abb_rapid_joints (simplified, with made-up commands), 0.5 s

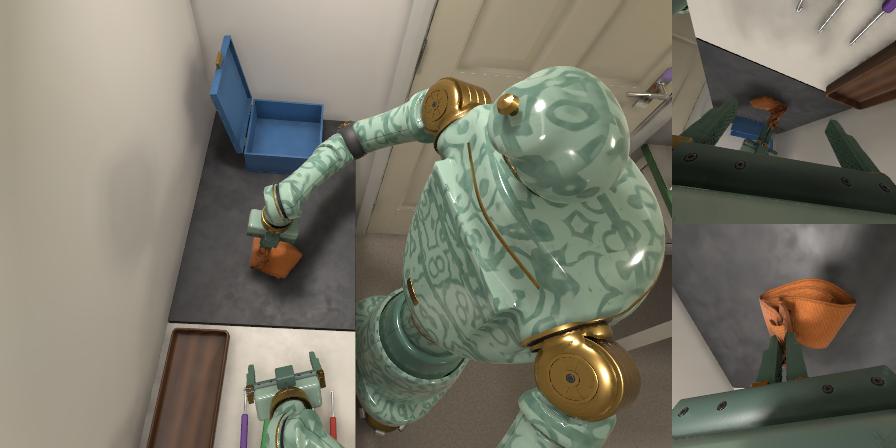R joints 30 33 -39 114 76 -127 14, 438 -218 87, 22 -6 -97, -94 25 -23, 7. L joints 41 36 -43 104 106 -88 -20, 446 87 157, 1 -67 -75, 100 0 0, 110. Torso joints 361. Base. Camera 449 251 1007, -18 -47 -87, -97 22 8
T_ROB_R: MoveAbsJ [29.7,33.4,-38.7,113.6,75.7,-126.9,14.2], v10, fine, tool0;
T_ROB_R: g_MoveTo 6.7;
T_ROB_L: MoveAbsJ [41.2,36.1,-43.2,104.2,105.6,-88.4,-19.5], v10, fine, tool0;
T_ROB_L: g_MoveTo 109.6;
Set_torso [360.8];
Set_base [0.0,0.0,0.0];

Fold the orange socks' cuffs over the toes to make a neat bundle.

T_ROB_R: MoveAbsJ [16.6,35.9,-47.2,124.9,48.9,-117.4,21.2], v150, fine, tool0;
T_ROB_R: g_MoveTo 37.9;
T_ROB_L: MoveAbsJ [41.2,36.1,-43.2,104.2,105.5,-88.3,-19.6], v10, fine, tool0;
Set_base [-0.1,-0.1,0.0];
